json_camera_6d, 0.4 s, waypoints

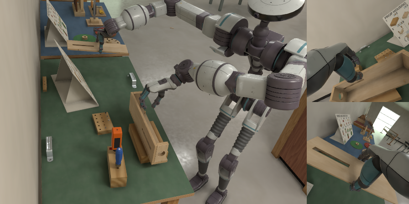R -377 -395 1992, -30 72 62, -24 -69 68, 104, tips 21 -1 153, 30 124 155, 6 124 155. L -21 11 1385, -33 79 51, 88 7 46, 31, tips 21 -32 153, 30 -83 155, 6 -83 154. Base. Camera 1888, 13 -79 -60
{"right": {"position": [-0.377, -0.395, 1.992], "rotation": [-0.922, -0.052, -0.384, -0.244, -0.690, 0.681], "gripper": 0.104, "thumb": [0.021, -0.001, 0.153], "index": [0.030, 0.124, 0.155], "middle": [0.006, 0.124, 0.155]}, "left": {"position": [-0.021, 0.011, 1.385], "rotation": [-0.330, -0.606, 0.724, 0.885, 0.069, 0.461], "gripper": 0.031, "thumb": [0.021, -0.032, 0.153], "index": [0.030, -0.083, 0.155], "middle": [0.006, -0.083, 0.154]}, "base": [0.000, 0.000, 0.000]}

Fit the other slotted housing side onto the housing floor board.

{"right": {"position": [-0.341, -0.419, 1.937], "rotation": [-0.854, -0.088, -0.513, -0.269, -0.769, 0.580], "gripper": 0.090, "thumb": [0.022, 0.022, 0.155], "index": [0.029, 0.109, 0.157], "middle": [0.006, 0.115, 0.155]}, "left": {"position": [-0.021, 0.012, 1.385], "rotation": [-0.330, -0.606, 0.724, 0.885, 0.069, 0.461], "gripper": 0.031, "thumb": [0.021, -0.032, 0.153], "index": [0.030, -0.084, 0.154], "middle": [0.006, -0.084, 0.155]}, "base": [0.000, 0.000, 0.000]}
